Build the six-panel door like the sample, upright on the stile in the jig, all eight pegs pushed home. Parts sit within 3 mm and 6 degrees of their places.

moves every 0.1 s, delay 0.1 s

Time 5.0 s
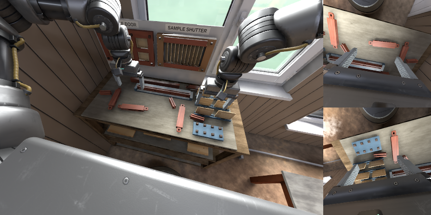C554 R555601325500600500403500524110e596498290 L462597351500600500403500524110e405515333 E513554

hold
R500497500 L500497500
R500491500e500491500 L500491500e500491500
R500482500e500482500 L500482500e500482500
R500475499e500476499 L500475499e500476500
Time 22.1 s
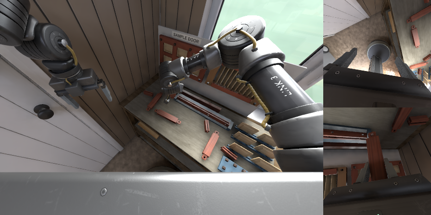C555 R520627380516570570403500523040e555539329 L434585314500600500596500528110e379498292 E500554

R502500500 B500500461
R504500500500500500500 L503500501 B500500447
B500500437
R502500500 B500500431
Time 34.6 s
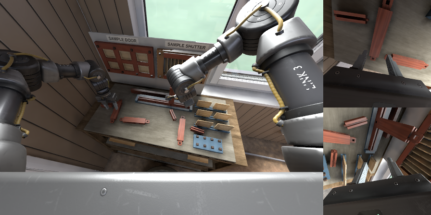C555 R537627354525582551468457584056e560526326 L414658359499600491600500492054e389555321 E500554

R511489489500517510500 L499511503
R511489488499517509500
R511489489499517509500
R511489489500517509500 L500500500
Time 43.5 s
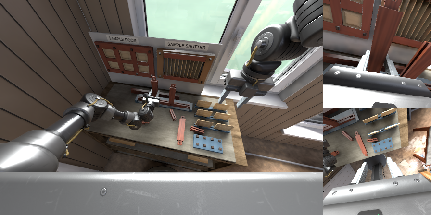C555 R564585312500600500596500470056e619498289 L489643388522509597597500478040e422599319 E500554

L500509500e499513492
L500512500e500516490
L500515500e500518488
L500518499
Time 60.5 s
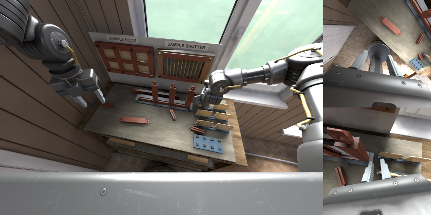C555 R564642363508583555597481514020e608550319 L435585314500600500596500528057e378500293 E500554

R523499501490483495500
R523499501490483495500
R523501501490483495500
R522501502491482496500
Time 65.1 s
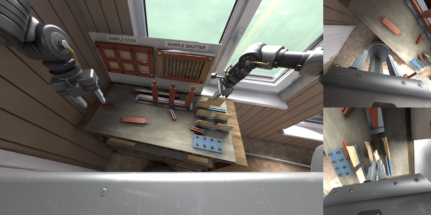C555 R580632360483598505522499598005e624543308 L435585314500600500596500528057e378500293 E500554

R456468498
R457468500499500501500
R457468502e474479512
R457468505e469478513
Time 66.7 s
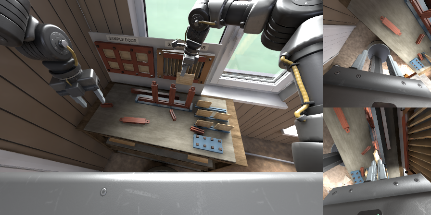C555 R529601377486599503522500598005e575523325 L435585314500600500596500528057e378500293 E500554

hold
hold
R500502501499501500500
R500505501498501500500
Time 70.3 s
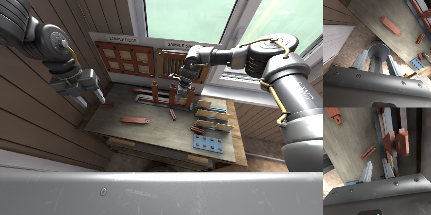C555 R527639361486599503523501597030e584547328 L435585314500600500596500528057e378500293 E500554

R511505450499502497500
R519512453499503496500
R527516456499504495500e521507494
R533520462499504495500e522508494
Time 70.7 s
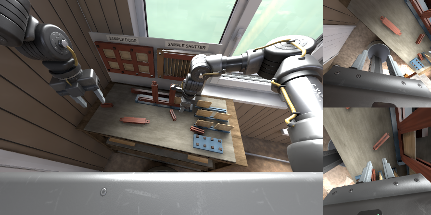C555 R532642343491600503526500597030e591548326 L435585314500600500596500528057e378500293 E500554

R536522466499505496500e524511492 Le501499501
R537524471499505496500
R538528473498505496500
R533525480498504497500
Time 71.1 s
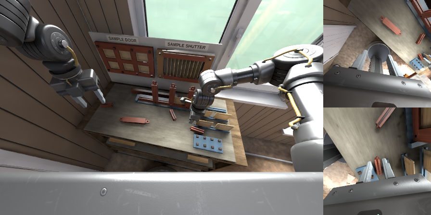C555 R547651329497600502533499594030e600552323 L435585314500600500596500528057e378500293 E500554

R528526484498504498500
R519523492
R511520498500501499500
R505512500
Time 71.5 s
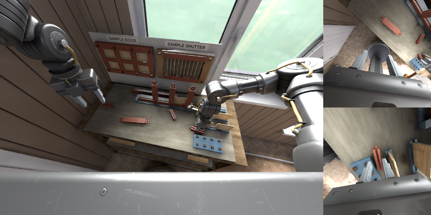C555 R557661324500600500537500593030e608560319 L435585314500600500596500528057e378500293 E500554

hold
hold
hold
R500507500
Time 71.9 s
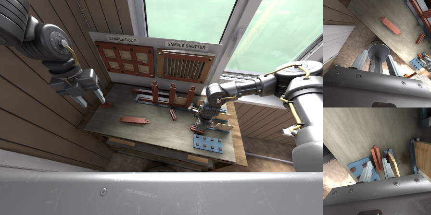C555 R558663324500600500537500593030e609562318 L435585314500600500596500528057e378500293 E500554

R500515501
R500519500
R500518500
R500516500
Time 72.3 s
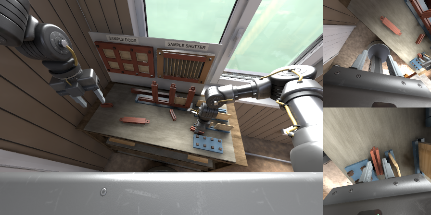C555 R558670324500600500537500593030e608567318 L435585314500600500596500528057e378500293 E500554

R500513500
R500508500
hold
hold
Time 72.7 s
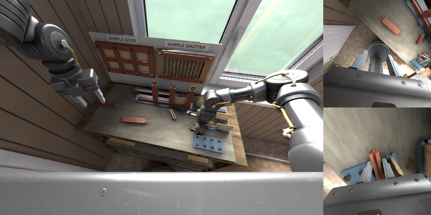C555 R558674324500600500537500593030e608570318 L435585314500600500596500528057e378500293 E500554

R500499499500500500470
hold
hold
hold
hold
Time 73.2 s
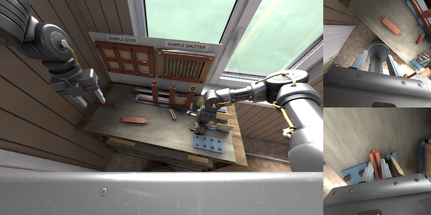C555 R558674324500600500537500593021e608570318 L435585314500600500596500528057e378500293 E500554

hold
R499487500
R498473500499500500500e499478504
R491461503498498498500
R484455507498496496500
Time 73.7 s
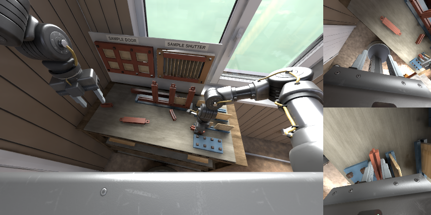C555 R557669324500600500537500593021e608566318 L435585314500600500596500528057e378500293 E500554

R479452515498495495500
R477453522497496496500
R476455526498497498500
R477456528499497499500e473458506
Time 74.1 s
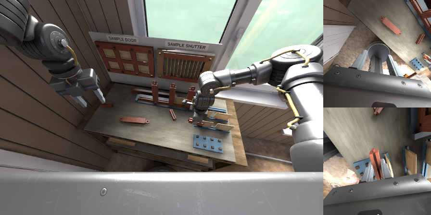C555 R550649330506600497532501595021e598551324 L435585314500600500596500528057e378500293 E500554

R478457529500497500500e473455503
R477456531500497501500e474461501
R478459534501497502500
R481464538501498502500
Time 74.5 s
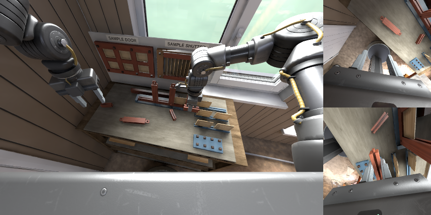C555 R540631342506600496528502596021e587534326 L435585314500600500596500528057e378500293 E500554

R485469544501498503500
R488474549502498503500
R493481548502498502500
R496488544502498501500
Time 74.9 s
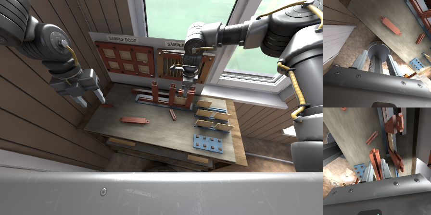C555 R533617362502600498524502597021e575527326 L435585314500600500596500528057e378500293 E500554

R498496536502499501500
R500502526
R501503514
hold
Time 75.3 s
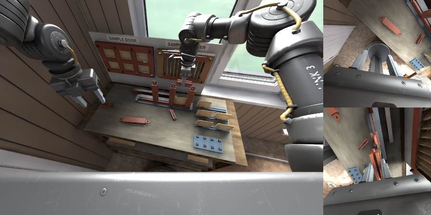C555 R533615375501600499523501597021e568528327 L435585314500600500596500528057e378500293 E500554

hold
hold
R500500500500499500500
hold
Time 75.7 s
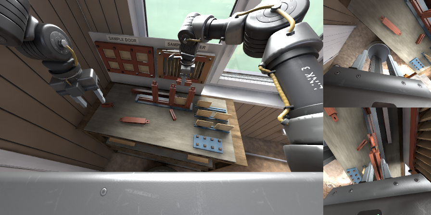C555 R533615376501600500523500597021e566529327 L435585314500600500596500528057e378500293 E500554

R501501499
R501503498501500501500
R501509499
R500515500
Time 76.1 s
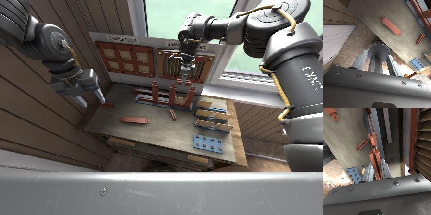C555 R533616376500600500522500598021e568529327 L435585314500600500596500528057e378500293 E500554

R500518500
R500518500
R500517500
R500518499
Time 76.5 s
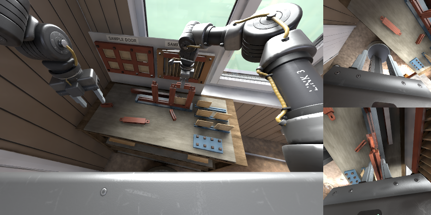C555 R533623376500600500522500598021e568533328 L435585314500600500596500528057e378500293 E500554

R500519500
R500524500
R500529500
R500534499
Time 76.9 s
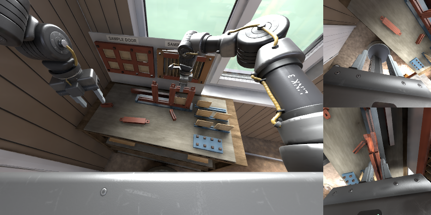C555 R533631376500600501522500598021e567539329 L435585314500600500596500528057e378500293 E500554

R500531500
R501527500
R500521500
R500516499
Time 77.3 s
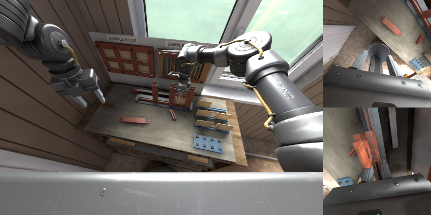C555 R533645376500600500522500598021e566550330 L435585314500600500596500528057e378500293 E500554

R500508500
R500503500
hold
hold
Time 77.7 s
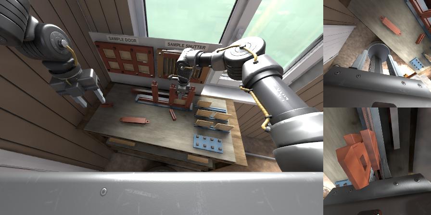C555 R533648376500600501522499598021e566551331 L435585314500600500596500528057e378500293 E500554

R500502500500499500517
hold
hold
hold
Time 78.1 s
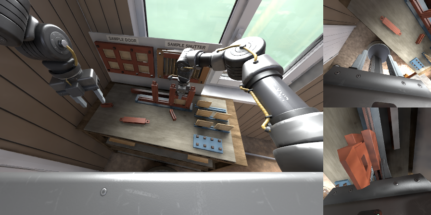C555 R533648376500600501521499598028e566551331 L435585314500600500596500528057e378500293 E500554

hold
hold
R500498500
R500488500
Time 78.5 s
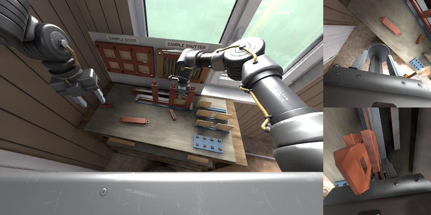C555 R533648376500600501521499598038e565551330 L435585314500600500596500528057e378500293 E500554

R500477498
R497470486
R496470473500501500482
R499474463
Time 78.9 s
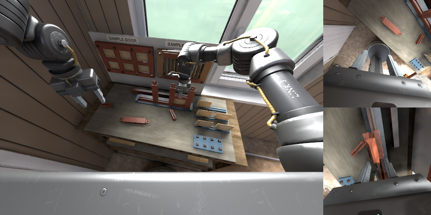C555 R532639372500600501521499598038e568545330 L435585314500600500596500528057e378500293 E500554

R507481460499500500500
R524493468
R542503480e541494491
R552510490
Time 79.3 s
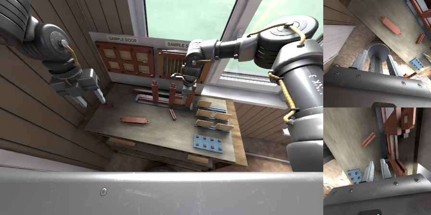C555 R538633359500600501522499598020e582538328 L435585314500600500596500528057e378500293 E500554

R553513496
R552516502
R549516510
R545516520
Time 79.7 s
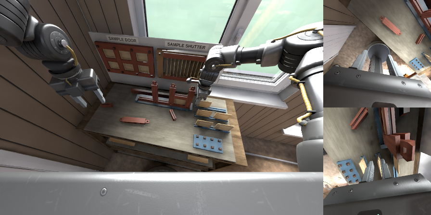C555 R559639358500600500522500598020e598539323 L435585314500600500596500528057e378500293 E500554

R541517528
R534517530
R526517527
R517516519e494519504
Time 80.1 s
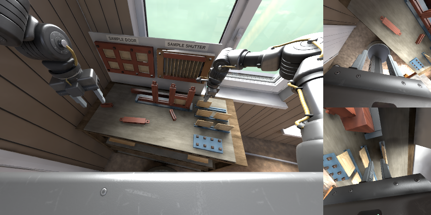C555 R577647370499600500522500598020e602546322 L435585314500600500596500528057e378500293 E500554

R511515512e494519503 Le500500500
R506510506
hold
hold
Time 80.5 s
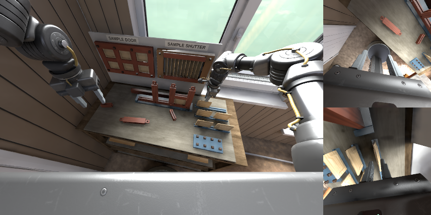C555 R580651373500600500522500598020e600551323 L435585314500600500596500528057e378500293 E500554

hold
R499509500500501500500
R499518501
R500521500
